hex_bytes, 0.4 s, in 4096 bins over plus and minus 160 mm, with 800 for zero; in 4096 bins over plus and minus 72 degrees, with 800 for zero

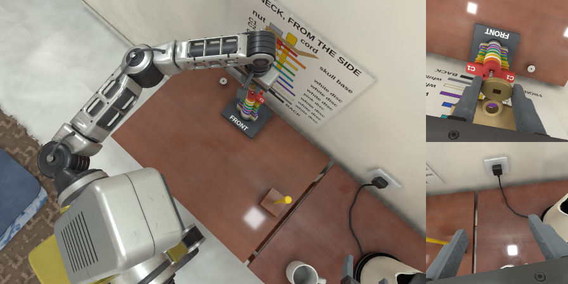R 352 760 -129, 39 73 56, 82 0 -57, 80. L 112 818 359, 2 100 4, -76 -1 64, 38. Base. Camera 1117, 0 97 23, 100 0 0

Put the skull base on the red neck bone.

8008008008008008004647ED79D87A80D83C800C73800800800
